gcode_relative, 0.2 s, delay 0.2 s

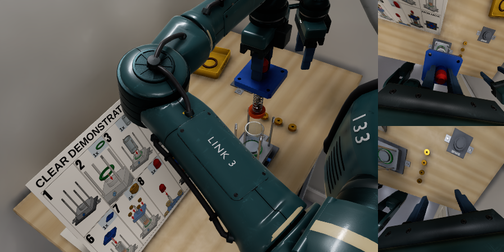R 372 -363 182, 1 1 -100, 65 -76 0, 66. L 363 -127 303, 0 0 -100, 11 -99 0, 27. Base. Camera 88 381 794, 46 -47 -76, -76 -64 -6

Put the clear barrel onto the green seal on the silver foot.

T2 G91 G1 X-0.8 Y0.5 Z-18.3 A0.0 B0.0 C0.0 S0.0
